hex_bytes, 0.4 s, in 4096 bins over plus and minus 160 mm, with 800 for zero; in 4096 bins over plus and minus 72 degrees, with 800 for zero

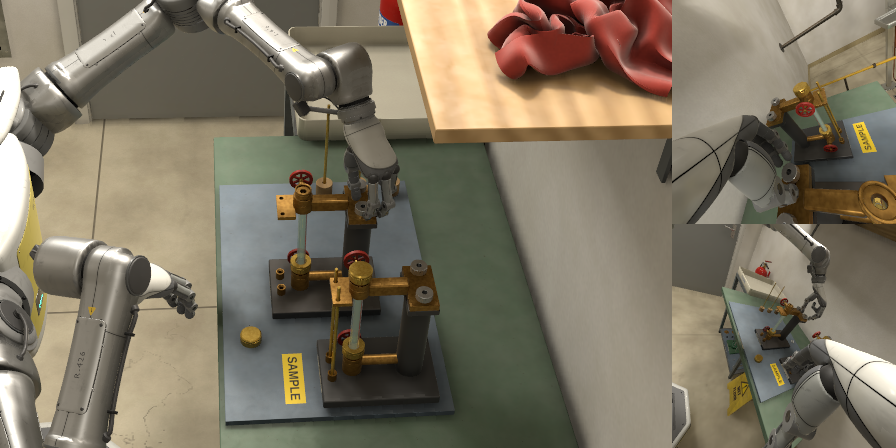R -219 1175 1027, 0 100 0, 70 0 71, 104, tips 9 -10 133, 25 112 135, 7 113 135, -11 113 131. L 110 1212 1351, -1 100 1, -56 -2 83, 33, tips 15 -26 134, 26 -75 135, 6 -75 135, -11 -43 71. Base. Camera 1472, 3 68 73, 100 -5 0

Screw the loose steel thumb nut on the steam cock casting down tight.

7FC7FD80180080080000080080080080080080080080080080080080080580280B80880A342ADE800800800800800800800800800800800800800800800
